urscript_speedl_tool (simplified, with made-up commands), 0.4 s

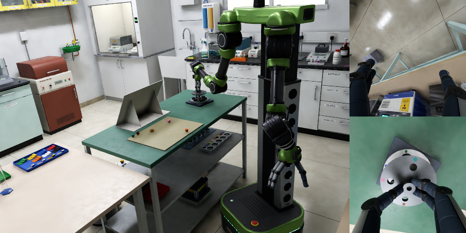R 135 737 2393, -1 100 -3, -26 -3 -97, 14, tips 0 -15 145, 12 16 147, -12 16 146. L 384 721 984, -12 93 -35, 97 19 16, 126, tips 0 75 145, 12 -74 147, -12 -74 147. Base. Camera 848, -4 37 93, 100 9 0

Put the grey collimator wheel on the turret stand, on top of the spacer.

right: speedl(in_tool([0.000, 0.000, 0.035, 0.00, 0.00, 0.00]), a=5)
right: rq_move(255)
right: set_thumb([0.000, -0.033, 0.018])
right: set_index([0.000, 0.030, 0.015])
right: set_middle([0.000, 0.032, 0.013])
left: speedl(in_tool([0.000, 0.000, 0.000, 0.00, 0.00, 0.00]), a=5)
left: rq_move(0)
left: set_thumb([0.000, 0.000, 0.000])
left: set_index([0.000, 0.000, 0.000])
left: set_middle([0.000, 0.000, 0.000])
set_base([0.000, 0.000, 0.000])
